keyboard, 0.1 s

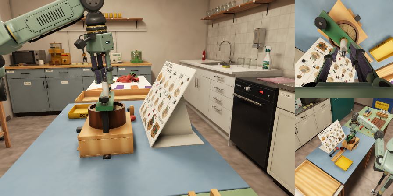R -147 103 691, 8 99 12, -79 -1 61, 36. Base. Camera 337, 0 25 97, 100 1 0

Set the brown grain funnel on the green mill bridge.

> r7 w11 q2 z36
